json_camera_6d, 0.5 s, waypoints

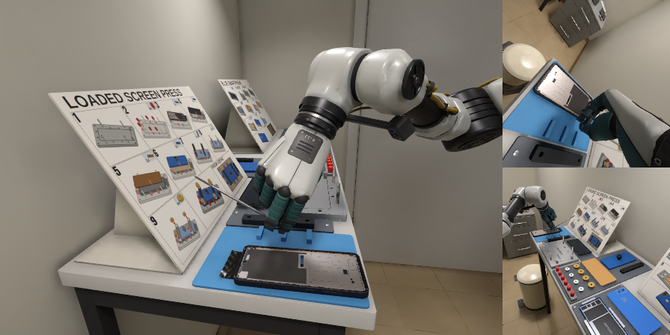R 42 79 385, -28 78 56, -40 44 -81, 0, tips 15 41 124, 24 52 125, 6 53 125, -10 42 56, -22 42 51. Base. Camera 240, -6 -95 -31
{"arm": {"position": [0.042, 0.079, 0.385], "rotation": [0.874, 0.447, -0.191, -0.399, 0.436, -0.807], "gripper": 0.000, "thumb": [0.015, 0.041, 0.124], "index": [0.024, 0.052, 0.125], "middle": [0.006, 0.053, 0.125], "ring": [-0.010, 0.042, 0.056], "little": [-0.022, 0.042, 0.051]}, "base": [0.000, 0.000, 0.000]}

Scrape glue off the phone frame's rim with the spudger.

{"arm": {"position": [0.007, 0.087, 0.366], "rotation": [0.689, 0.722, -0.064, -0.434, 0.341, -0.834], "gripper": 0.000, "thumb": [0.017, 0.057, 0.119], "index": [0.022, 0.045, 0.123], "middle": [0.005, 0.046, 0.122], "ring": [-0.010, 0.042, 0.056], "little": [-0.021, 0.041, 0.053]}, "base": [0.000, 0.000, 0.000]}
